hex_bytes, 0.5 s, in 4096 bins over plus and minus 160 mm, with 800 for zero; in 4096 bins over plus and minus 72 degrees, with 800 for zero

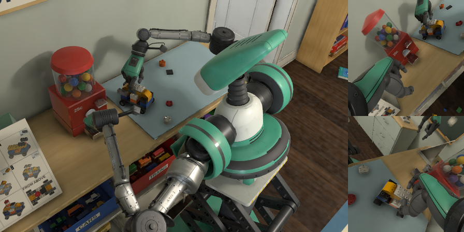R -95 1034 1152, 4 100 0, -41 1 -91, 19, tips 17 23 106, 17 69 106, 6 45 62, -10 43 56, -22 42 51. L -182 962 816, 0 100 0, 45 0 -89, 29, tips 15 -17 124, 15 -77 125, 6 -44 74, -10 -41 66, -22 -39 60. Base. Camera 1140, 5 72 69, 100 -6 0

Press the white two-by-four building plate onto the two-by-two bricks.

7FE7EE7D97EB7C6839E9180A85480080E7898108007F389E8027D88978087D9872800800800800800800B20800800800800800800800800800800800800800800800800800800
